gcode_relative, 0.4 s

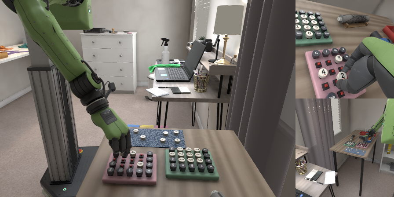R 299 -619 60, 11 8 -99, 62 -78 0, 7, tips 16 31 124, 15 62 125, 6 44 67, -10 42 60. Base. Camera 336 -1141 434, 7 93 -37, 100 -7 1

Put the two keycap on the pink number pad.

G91 G1 X-0.9 Y1.0 Z-16.1 A0.0 B0.0 C0.0 S0.0
